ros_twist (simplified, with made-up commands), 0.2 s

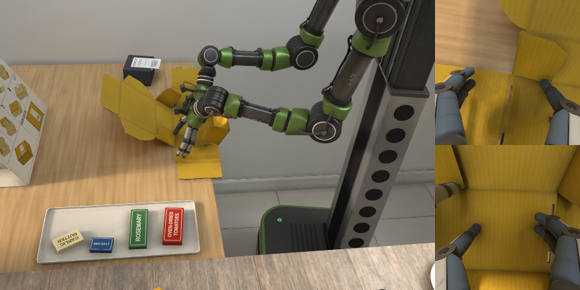R 573 -51 21, 34 7 -94, 29 -96 4, 90, tips 0 -55 145, 12 53 146, -12 53 146. L 597 105 31, 45 17 -88, 26 -96 -6, 111, tips 0 65 145, 12 -63 147, -12 -63 147. Base. Camera 462 1388 1096, 0 -77 -64, -100 -4 5

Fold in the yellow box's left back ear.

right_twist: {linear: {x: 0.002, y: -0.001, z: -0.001}, angular: {x: 0.00, y: 0.00, z: 0.00}}
right_gripper: {position: 0.089}
right_thumb: {thumb_x: 0.000, thumb_y: 0.006, thumb_z: 0.003}
right_index: {index_x: 0.000, index_y: 0.000, index_z: 0.000}
right_middle: {middle_x: 0.000, middle_y: 0.000, middle_z: 0.000}
left_twist: {linear: {x: -0.080, y: 0.031, z: 0.040}, angular: {x: -0.38, y: -0.10, z: 0.75}}
left_gripper: {position: 0.110}
left_thumb: {thumb_x: 0.000, thumb_y: 0.000, thumb_z: 0.000}
left_index: {index_x: 0.000, index_y: 0.000, index_z: 0.000}
left_middle: {middle_x: 0.000, middle_y: 0.000, middle_z: 0.000}
cmd_vel: {linear: {x: 0.000, y: 0.000}, angular: {z: 0.00}}
